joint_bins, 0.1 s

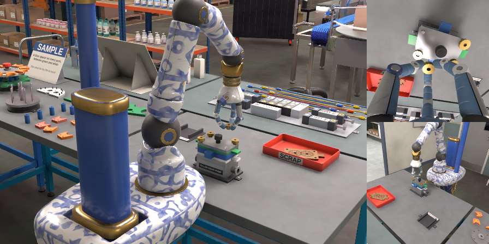R joints 25 11 29 119 -6 51 -69, 431 6 181, 1 1 -100, 25 97 1, 20, tips 0 -17 146, 16 10 146, -15 9 146. Torso joints 578. Base. Camera -877 -813 784, 73 57 -36, 62 -79 1

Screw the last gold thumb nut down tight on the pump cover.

134 121 130 136 131 126 88 8 128 129 127 127 127 127 129 128 127 128 128 128 128
